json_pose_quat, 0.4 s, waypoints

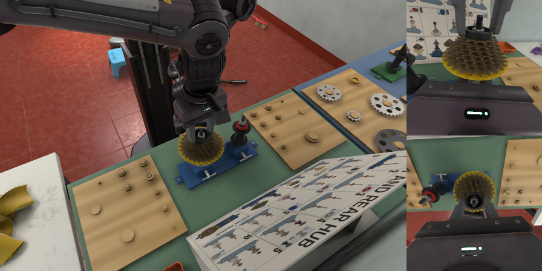R 425 -41 184, 0 0 -100, 6 -100 0, 43. L 423 -40 99, 94 -25 -21, -26 -97 0, 24. Base. Camera 746 -216 653, -53 30 -80, 49 87 0
{"right": {"position": [0.425, -0.041, 0.184], "rotation": [0.001, -1.000, -0.028, 0.000], "gripper": 0.043}, "left": {"position": [0.423, -0.040, 0.099], "rotation": [0.082, 0.772, -0.102, 0.623], "gripper": 0.024}, "base": [0.000, 0.000, 0.000]}

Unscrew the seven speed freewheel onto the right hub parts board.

{"right": {"position": [0.425, -0.041, 0.183], "rotation": [0.000, -1.000, -0.026, 0.000], "gripper": 0.033}, "left": {"rotation": [0.082, 0.774, -0.104, 0.619], "gripper": 0.000}}
